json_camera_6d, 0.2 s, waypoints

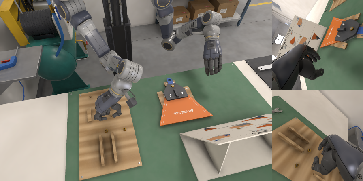R -107 113 705, 8 66 75, -95 29 -14, 12, tips 18 28 106, 17 66 108, 7 43 74, -10 40 66, -21 39 60. L 355 -99 833, 28 80 54, 34 -61 72, 30, tips 15 -24 125, 21 -69 126, 4 -69 125, -12 -70 122, -27 -72 109. Base. Camera 699, -3 -62 -78
{"right": {"position": [-0.107, 0.113, 0.705], "rotation": [0.309, 0.699, -0.645, -0.947, 0.286, -0.144], "gripper": 0.012, "thumb": [0.018, 0.028, 0.106], "index": [0.017, 0.066, 0.108], "middle": [0.007, 0.043, 0.074], "ring": [-0.010, 0.040, 0.066], "little": [-0.021, 0.039, 0.060]}, "left": {"position": [0.355, -0.099, 0.833], "rotation": [-0.900, 0.018, 0.435, 0.336, -0.605, 0.722], "gripper": 0.030, "thumb": [0.015, -0.024, 0.125], "index": [0.021, -0.069, 0.126], "middle": [0.004, -0.069, 0.125], "ring": [-0.012, -0.070, 0.122], "little": [-0.027, -0.072, 0.109]}, "base": [0.000, 0.000, 0.000]}

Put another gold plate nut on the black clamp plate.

{"right": {"position": [-0.128, 0.139, 0.713], "rotation": [0.108, 0.770, -0.628, -0.993, 0.109, -0.037], "gripper": 0.012, "thumb": [0.018, 0.029, 0.106], "index": [0.017, 0.066, 0.107], "middle": [0.006, 0.043, 0.074], "ring": [-0.010, 0.040, 0.066], "little": [-0.021, 0.039, 0.059]}, "left": {"position": [0.355, -0.099, 0.833], "rotation": [-0.900, 0.019, 0.436, 0.336, -0.606, 0.721], "gripper": 0.030, "thumb": [0.015, -0.024, 0.125], "index": [0.021, -0.069, 0.126], "middle": [0.004, -0.069, 0.126], "ring": [-0.012, -0.070, 0.122], "little": [-0.027, -0.072, 0.109]}, "base": [0.000, 0.000, 0.000]}
